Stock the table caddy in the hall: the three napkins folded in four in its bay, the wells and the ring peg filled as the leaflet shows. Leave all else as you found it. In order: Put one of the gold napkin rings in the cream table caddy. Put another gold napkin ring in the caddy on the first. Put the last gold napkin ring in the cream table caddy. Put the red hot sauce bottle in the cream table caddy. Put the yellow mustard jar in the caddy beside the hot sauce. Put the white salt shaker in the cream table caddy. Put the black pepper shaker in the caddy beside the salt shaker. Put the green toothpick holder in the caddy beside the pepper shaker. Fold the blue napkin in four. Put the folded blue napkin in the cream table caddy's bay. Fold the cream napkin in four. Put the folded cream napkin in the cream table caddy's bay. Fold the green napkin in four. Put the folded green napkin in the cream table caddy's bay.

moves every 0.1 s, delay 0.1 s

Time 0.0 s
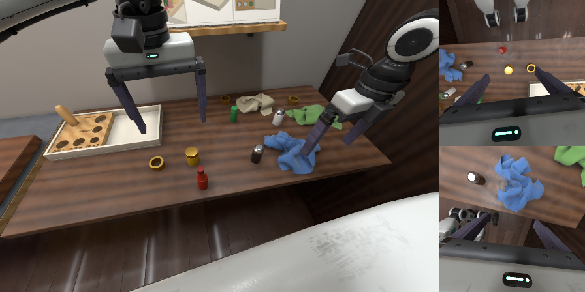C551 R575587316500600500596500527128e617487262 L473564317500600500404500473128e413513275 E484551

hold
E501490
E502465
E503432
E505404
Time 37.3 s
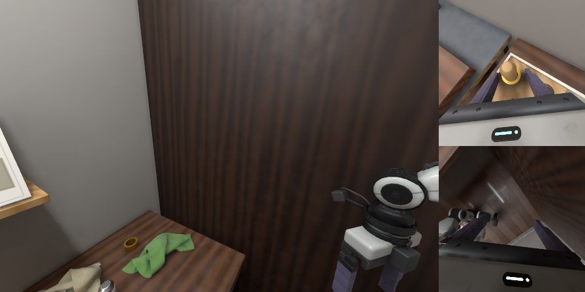C514 R578603309500600500597500524128e618503254 L286629156444582488480500598074e397586152 E486514

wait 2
L503498499
L507491499
L511479501501500500500
L515471504e507497493
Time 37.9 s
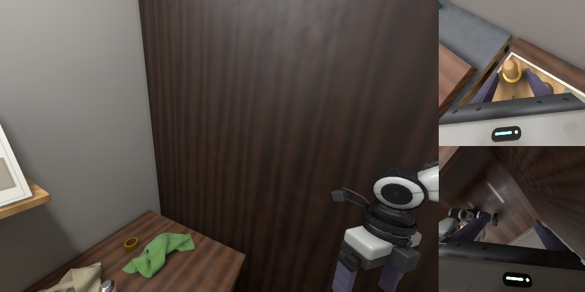C514 R578603309500600500597500524128e618503254 L289625156444582488480500598075e399585150 E486514

L520471509500502500500e509499493
L524477514500504499500e512500491
L529484521500506499500e515503491
L530490524500507500500e517506493
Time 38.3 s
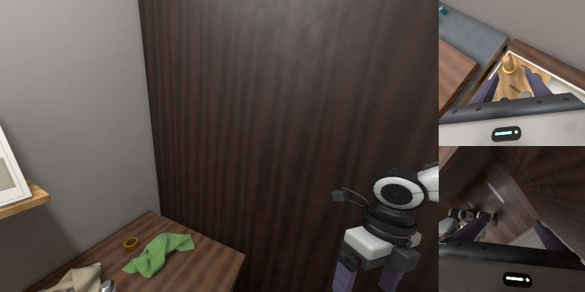C514 R578603309500600500597500524128e618503254 L298615161444582491484500599075e403585147 E486514

L522495519501505500500
L512497512501503500500e507495493
L507497509500503500500e507467478
L508498509500503499500e509440468
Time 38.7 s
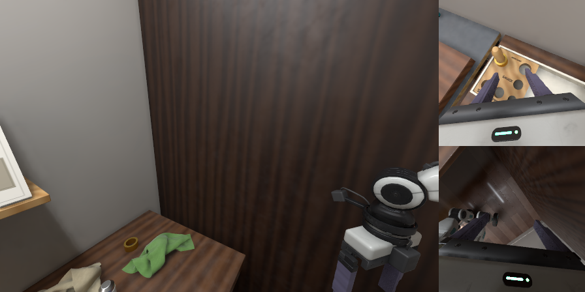C514 R578603309500600500597500524128e618503254 L306612168442582495490499600075e409586144 E486514

L510499508500503499500e507428473
L510499508e506429482
L509500508501502500500e503438491
L510498509501503500500e500439500
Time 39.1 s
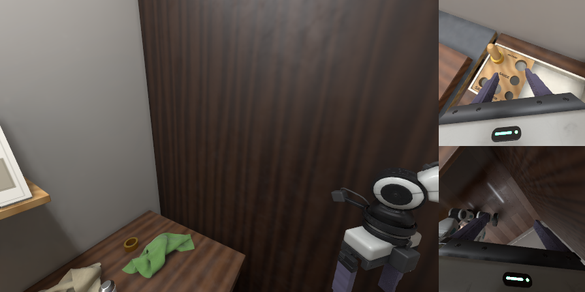C514 R578603309500600500597500524128e618503254 L310612172443582496494500600075e411557133 E486514

L512497511501504500500e498432508
L514497513500504500500e495427518
L515498513500504500500e493426529
L515498513500504500500e491431538
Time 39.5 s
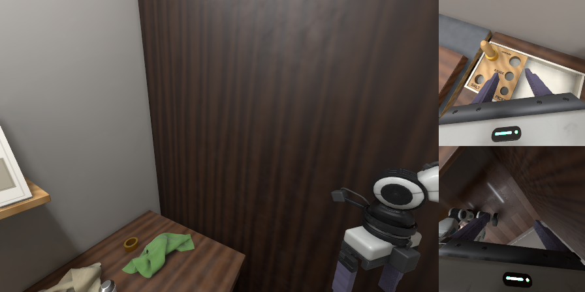C514 R578603309500600500597500524128e618503254 L317610178443582500499500600075e409519140 E486514

L514499514500504499500e491448536
L511499515500504499500e492465531
L510500514501504500500e493471531
L509499514500504501500e491470537
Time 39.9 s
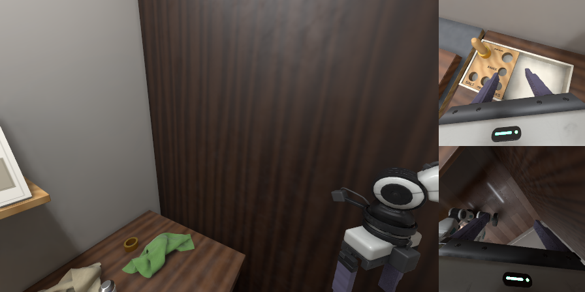C514 R578603309500600500597500524128e618503254 L322610183443582503504500600075e407504151 E486514

L511500517500504500500e489473540
L515503528500506499500e492486525
L517505537500508499500e495499506
L516505541501509500500e495505499
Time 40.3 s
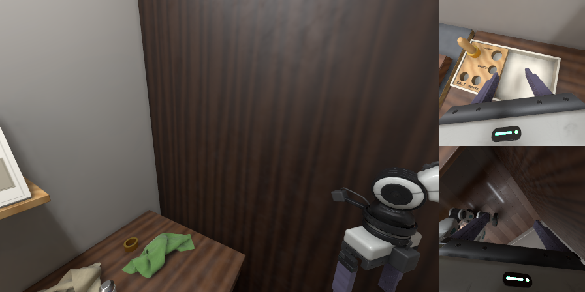C514 R578603309500600500597500524128e618503254 L328611196444582508514500599075e403494165 E486514

L516505542501509500500e492507499
L516505543500509500500e489507501
L515505542500509500500
L516505541501509500500e486515496
